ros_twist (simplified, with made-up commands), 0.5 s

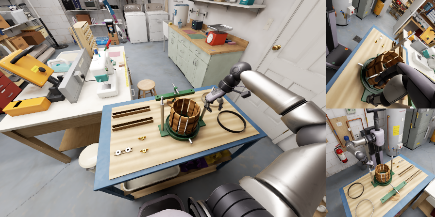R 416 -362 1089, -19 -19 -96, 33 91 -25, 29, tips 11 7 105, 17 48 105, 3 48 105, -8 34 56. Base. Head -16 47. Camera 127 -24 1500, 65 -18 -73, -27 -96 0

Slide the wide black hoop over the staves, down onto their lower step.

twist: {linear: {x: -0.028, y: -0.161, z: -0.154}, angular: {x: 0.01, y: -0.10, z: 0.80}}
gripper: {position: 0.029}
thumb: {thumb_x: 0.000, thumb_y: 0.000, thumb_z: 0.000}
index: {index_x: 0.000, index_y: 0.000, index_z: 0.000}
middle: {middle_x: 0.000, middle_y: 0.000, middle_z: 0.000}
ring: {ring_x: 0.000, ring_y: 0.000, ring_z: 0.000}
cmd_vel: {linear: {x: 0.000, y: 0.000}, angular: {z: 0.000}}
head: {pan: 0.00, tilt: 0.00}
